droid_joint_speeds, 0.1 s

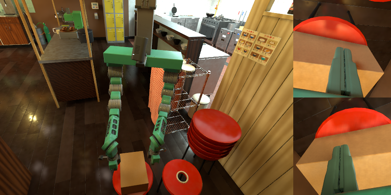R joints -11 31 30 35 149 110 49, 630 -96 599, 8 10 -99, -96 -27 -10, 0. L joints -8 6 44 55 140 120 73, 560 149 600, 12 -4 -99, 96 28 10, 0. Torso joints 40. Base. Camera 1119 107 1605, -80 -4 -60, -10 99 6

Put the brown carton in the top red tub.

[-0.01, 0.13, -0.31, -0.11, 0.19, -0.41, 0.18, 1.00, -0.07, 0.15, -0.33, -0.13, 0.23, -0.45, 0.30, 1.00, 0.001, 0.000, 0.000, 0.00]
